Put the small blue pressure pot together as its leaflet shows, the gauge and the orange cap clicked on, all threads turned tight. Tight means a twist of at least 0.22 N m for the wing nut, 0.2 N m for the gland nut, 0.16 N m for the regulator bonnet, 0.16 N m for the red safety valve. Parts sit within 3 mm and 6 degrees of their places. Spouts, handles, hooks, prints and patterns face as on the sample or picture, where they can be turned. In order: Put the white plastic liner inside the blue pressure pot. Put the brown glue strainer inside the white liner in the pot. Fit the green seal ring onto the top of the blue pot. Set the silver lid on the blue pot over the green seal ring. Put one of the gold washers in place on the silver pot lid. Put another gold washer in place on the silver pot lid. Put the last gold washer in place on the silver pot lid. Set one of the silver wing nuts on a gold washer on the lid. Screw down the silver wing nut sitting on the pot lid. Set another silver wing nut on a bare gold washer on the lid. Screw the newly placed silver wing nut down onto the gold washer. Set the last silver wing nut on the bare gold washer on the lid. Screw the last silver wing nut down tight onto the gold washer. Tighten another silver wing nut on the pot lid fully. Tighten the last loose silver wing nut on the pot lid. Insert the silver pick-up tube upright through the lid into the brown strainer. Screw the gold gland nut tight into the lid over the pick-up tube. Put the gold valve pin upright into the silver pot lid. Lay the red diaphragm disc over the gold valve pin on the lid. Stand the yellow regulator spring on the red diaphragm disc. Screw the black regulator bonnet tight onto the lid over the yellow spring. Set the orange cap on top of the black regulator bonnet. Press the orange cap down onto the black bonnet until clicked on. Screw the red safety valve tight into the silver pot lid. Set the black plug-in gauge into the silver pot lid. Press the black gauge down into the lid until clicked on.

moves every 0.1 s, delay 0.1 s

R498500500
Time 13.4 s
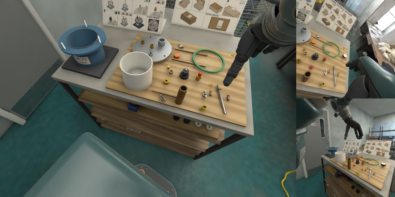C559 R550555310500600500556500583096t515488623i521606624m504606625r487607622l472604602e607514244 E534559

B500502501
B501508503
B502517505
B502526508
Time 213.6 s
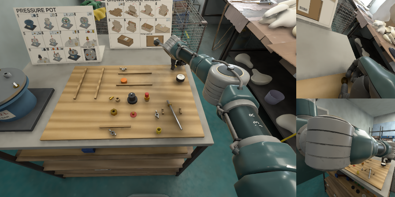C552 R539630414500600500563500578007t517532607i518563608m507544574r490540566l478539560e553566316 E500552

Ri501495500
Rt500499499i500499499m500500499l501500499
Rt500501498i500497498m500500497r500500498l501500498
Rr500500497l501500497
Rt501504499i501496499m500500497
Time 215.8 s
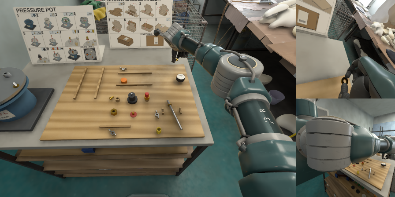C552 R539618414500600500562500578006t518532607i518561608m507545563r490542556l478542551e556559317 E500552

B498506500
B496516500
B493527501
B490538501
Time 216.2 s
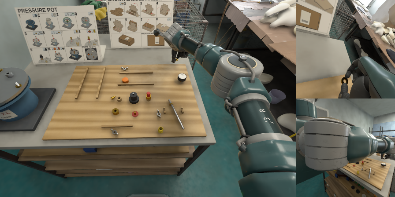C552 R538618414499600500562501578006t518532607i518561608m507545563r490542556l478542551e556559317 E500552

B487547501
B485554500
B484559501
B483562501
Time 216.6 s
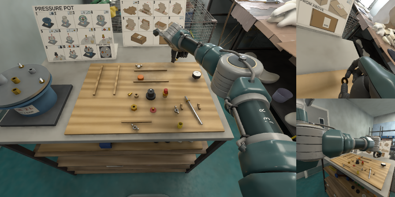C552 R538618414500600500562500578006t518532607i518561608m507545563r490542556l478542551e556558317 E500552

B483563501
B484562501
B485559501
B486554500
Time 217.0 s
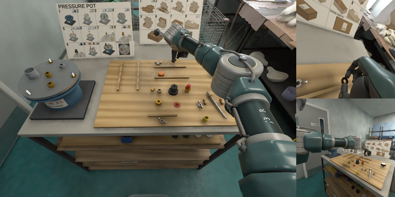C552 R539618414500600500562500578006t518532607i518561608m507545563r490542556l478542551e557559317 E500552

B487547500
B490538500
B493528501
B495517501
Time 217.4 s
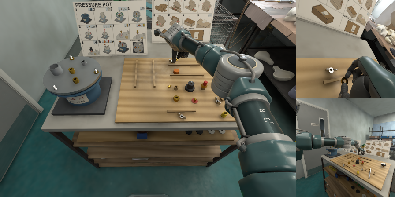C552 R539618414500600500562500578006t518532607i518561608m507545563r490542556l478542551e559559317 E500552

B498507500
hold
hold
hold
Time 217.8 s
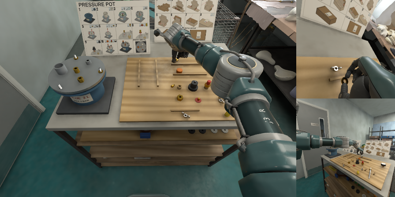C552 R539618414500600500563500578006t518532607i518561608m507545563r490542556l478542551e556559317 E500552

hold
hold
hold
hold
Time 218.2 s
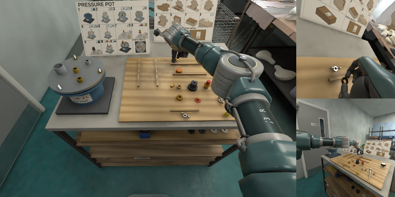C552 R539618414500600500562500578006t518532607i518561608m507545563r490542556l478542551e557559317 E500552

hold
R499491498
R497482497500499500500
R488475492500496500500
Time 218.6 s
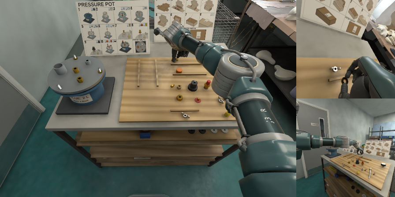C552 R539615414500600500562500578006t518532607i518561608m507545563r490542556l478542551e557558317 E500552

R477473485500491500500
R466477478500486500500
R458484474500483500500
R454487472500482500500e509492498
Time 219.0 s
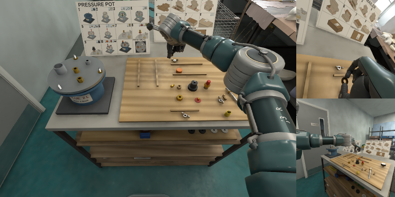C552 R528606407500600500549500587006t518532607i518561608m507545563r490542556l478542551e563553316 E500552

R454488472500482500500e505491499
R454488472500482500500
R454488472499482500500
R454488472499482500500
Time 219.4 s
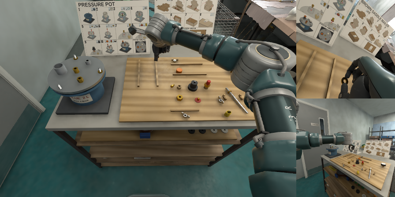C552 R508600395500600500524499597006t518532607i518561608m507545563r490542556l478542551e566550315 E500552

R454488472500482500500
R455488471500482500500e492495502
R455487471500482501500e489491503
R454487472500482501500
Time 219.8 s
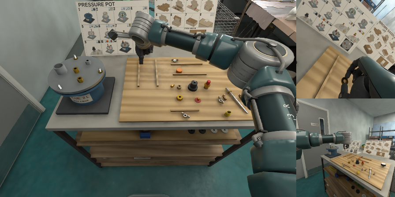C552 R489595383500600500497500600006t518532607i518561608m507545563r490542556l478542551e564548315 E500552

R454489472500482500500
R454488472500482500500
R454487472500482500500
R455488472500482500500e479496503
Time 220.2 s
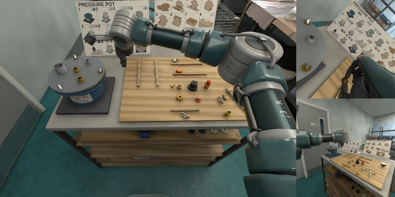C552 R469590371500600500470500595006t518532607i518561608m507545563r490542556l478542551e557546317 E500552

R455488472500482500500e475495503
R455488472500482500500e474494502
R454488472500482501500
R454488472500482501500
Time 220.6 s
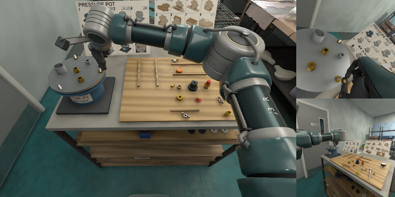C552 R450585359500600500445500584006t518532607i518561608m507545563r490542556l478542551e547543318 E500552

R455488472500482500500
R455488472500482500500e468489497
R455488472500483500500e466485495
R457492473500483500500e467490494
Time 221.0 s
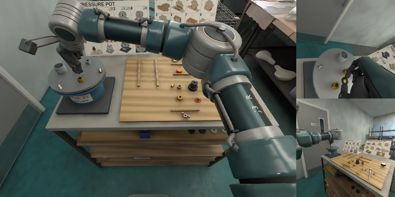C552 R428579345500600500423500563006t518532607i518561608m507545563r490542556l478542551e530539317 E500552

R460499475500484501500e470491493
R472511482500489501500e480498495
R484521489500494501500
R494522496500497500500
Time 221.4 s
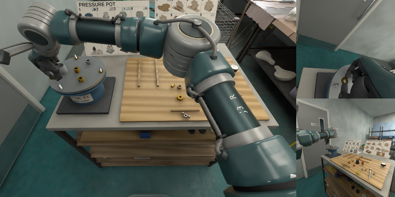C552 R416582338500600500413500549006t518532607i518561608m507545563r490542556l478542551e522536315 E500552

R499517498
R500508499
R501502499
hold
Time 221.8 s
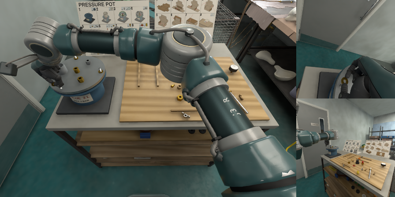C552 R415588337500600500412500548006t518532607i518561608m507545563r490542556l478542551e520541315 E500552

hold
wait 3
R502500499
hold
hold
